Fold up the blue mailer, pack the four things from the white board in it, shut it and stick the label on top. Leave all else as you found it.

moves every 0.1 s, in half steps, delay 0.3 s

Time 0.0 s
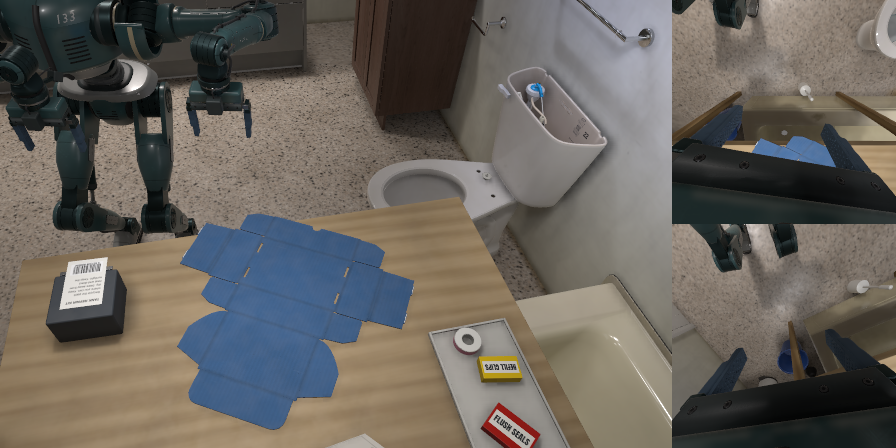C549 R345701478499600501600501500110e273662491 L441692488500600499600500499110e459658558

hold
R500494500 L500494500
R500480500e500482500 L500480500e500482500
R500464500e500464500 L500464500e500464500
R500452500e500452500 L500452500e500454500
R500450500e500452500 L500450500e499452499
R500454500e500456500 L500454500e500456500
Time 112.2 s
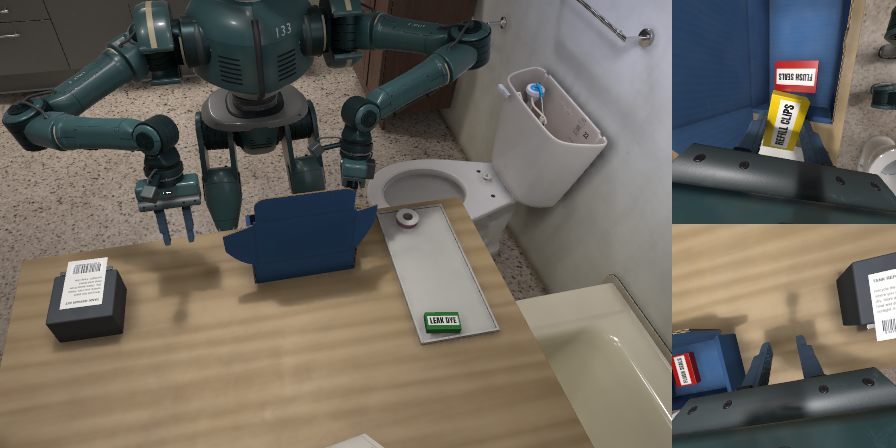C549 R430698410507594466402500479034e357662453 L510702437491592462499538592044e578638502

L403508467553476494500
L425532476545480495500
L450558485529486494500
L478572491513494498500
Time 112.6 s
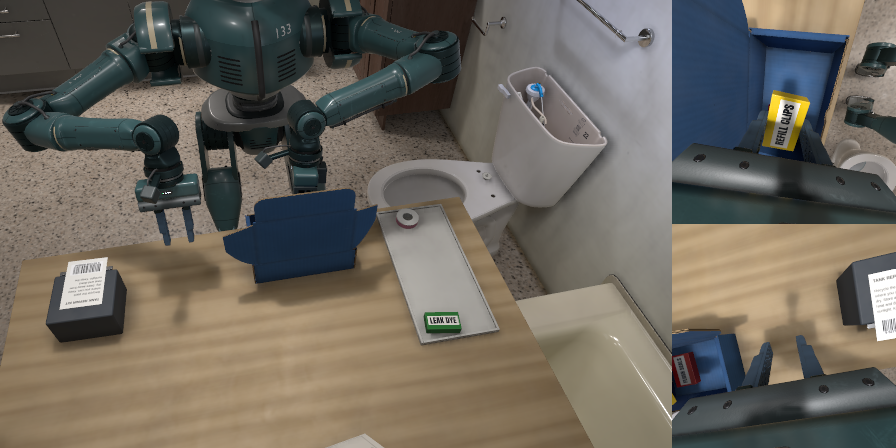C549 R430698410507594466402500479034e357662453 L486701432496598481487518598044e557634481

L494578498503498500500
L503572500
L503566500
L501552499
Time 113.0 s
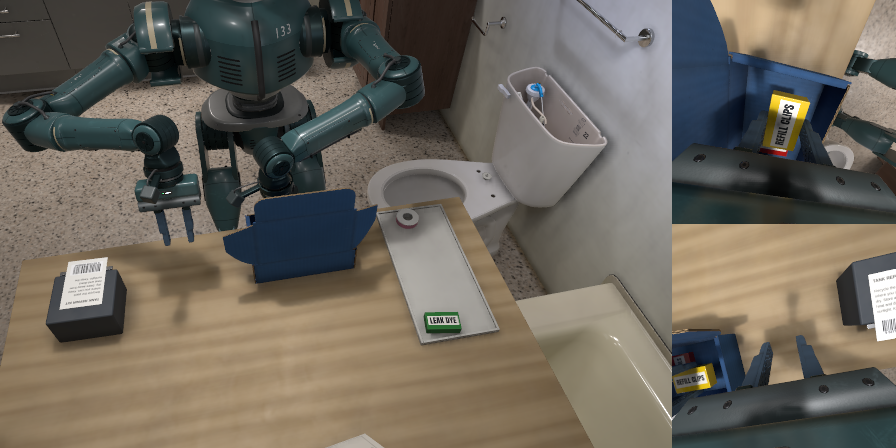C549 R430698410507594466402500479034e357662453 L476713429500600501479499598044e538641470

L500538500
L500520500
hold
hold
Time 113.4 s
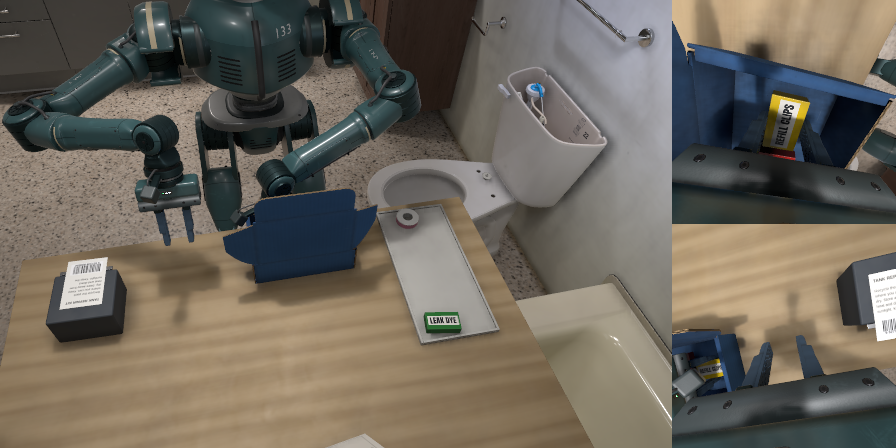C549 R430698410507594466402500479034e357662453 L477726429500600500479500598044e537649469

L500508500500500500513
hold
hold
L500498500
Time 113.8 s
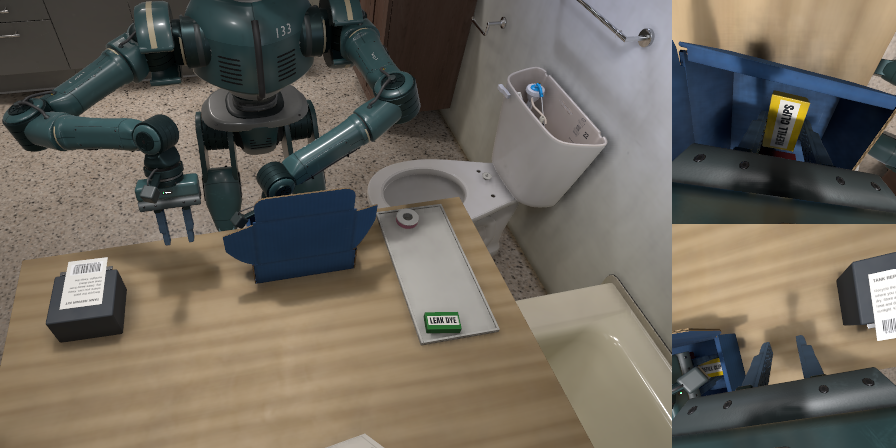C549 R430698410507594466402500479034e357662453 L477727429500600500479500598044e537650469

L501494501
L500472500
L500448500
L500458500
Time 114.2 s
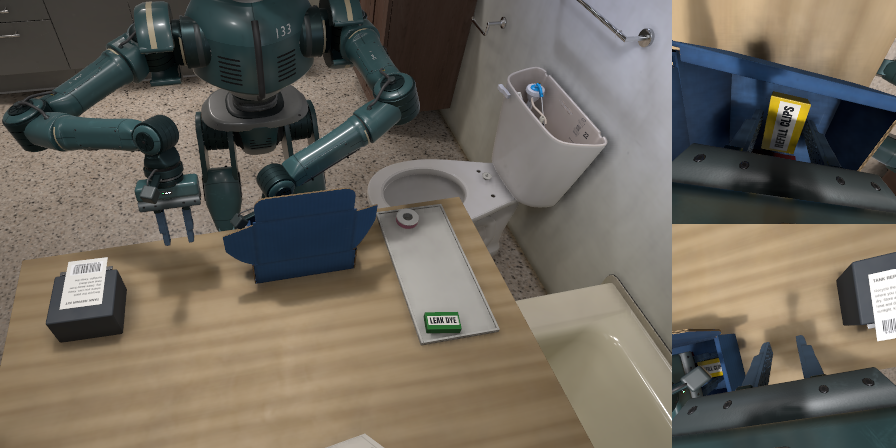C549 R430698410507594466402500479034e357662453 L477728429500600500479500598057e537651469

hold
L500498500
hold
hold
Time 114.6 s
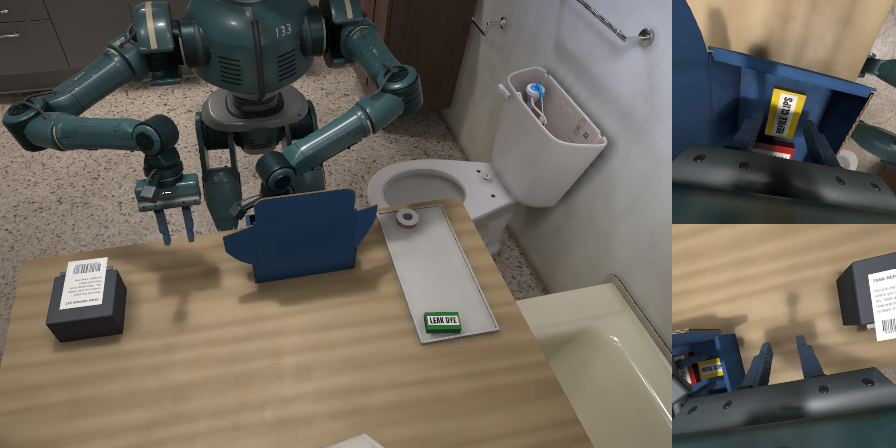C549 R430698410507594466402500479034e357662453 L477720429500600500479500598057e538647469

hold
L499464499500500500536
L501428499500498500500
L516412503495492503500
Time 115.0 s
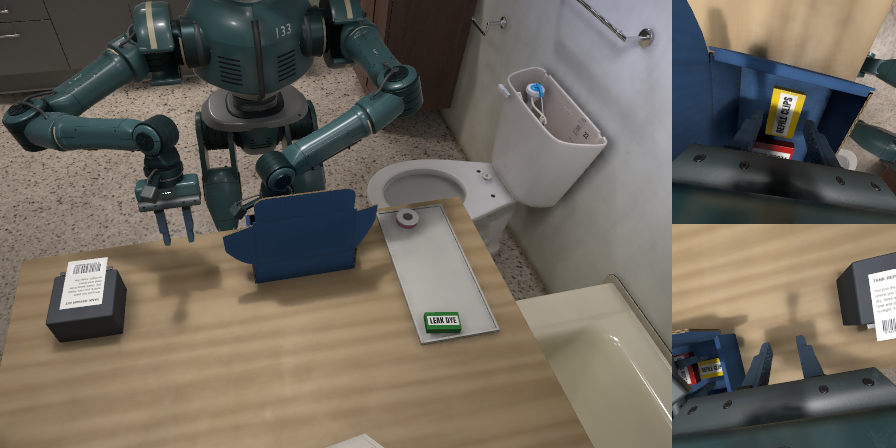C549 R430698410507594466402500479034e357662453 L477720429500600500479500598057e538646469

L532422509491480508500e553450531
L566454516483460519500e594464554
L592488523476444530500e632494583
L605508529475438537500
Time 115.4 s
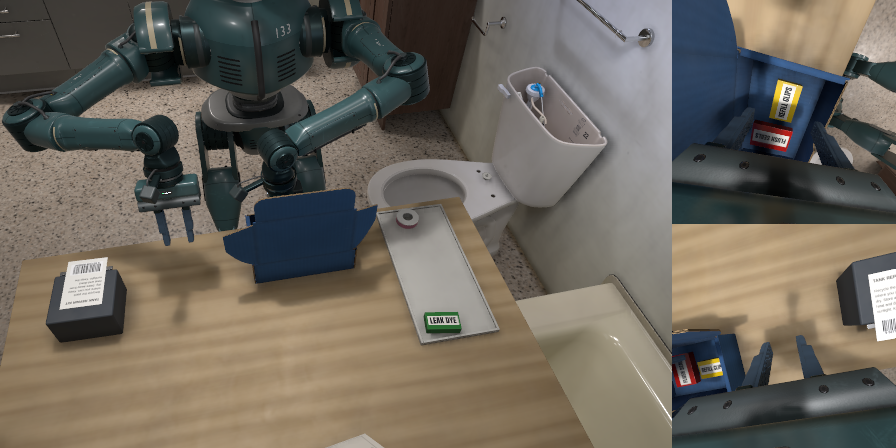C549 R430698410507594467402500479034e357662453 L479706430498600497475502597084e541640471

L605514529477436541500
L606516528481436545500
L608516526484440548500
L609516522487442550500
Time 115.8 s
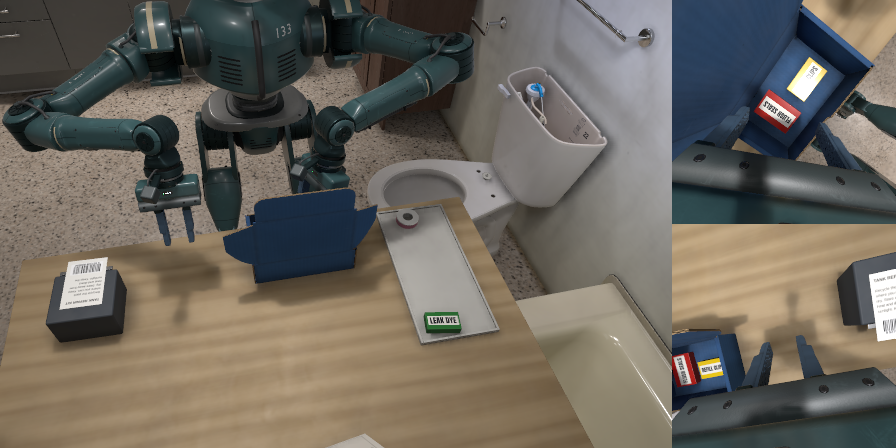C549 R430698410507594467402500479034e357662453 L498703435481595476437507578093e566638488

L613514512490444550500
L611512489494450543500e523524603
L608512465498456533500e510512555
L596508438501464517500e500504500
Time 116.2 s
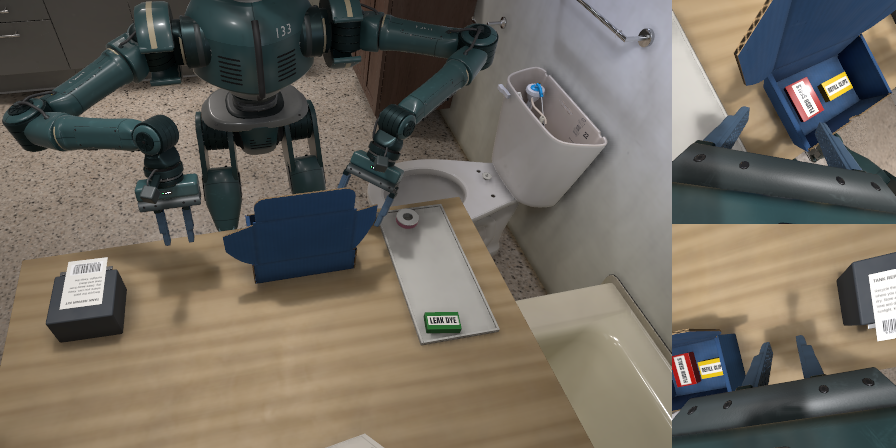C549 R430698410507594467402500479034e357662453 L522706439464581454411484542093e587649519

L580506416504474501500e492496452
L562504397509482487500
L550502392510486477500
L544498387510490471500
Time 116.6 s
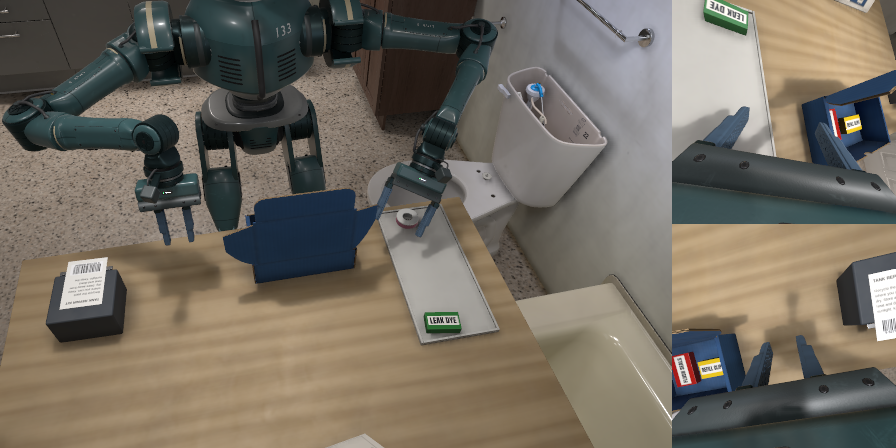C549 R430698410507594466402500479034e357662453 L543708430464573442407466515093e590652532

L543498386511490470500
L541496384511490470500
L539500390511492470500e421492387
L529520419507494477500e431502415
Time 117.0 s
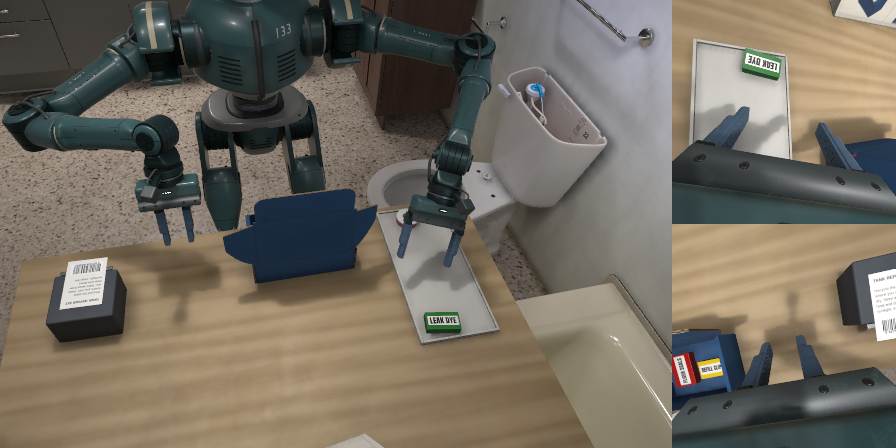C549 R430698410507594466402500479034e357662453 L554709407482581445402481504093e584650512

L517538451505496486500
L509534478502498491500
hold
hold
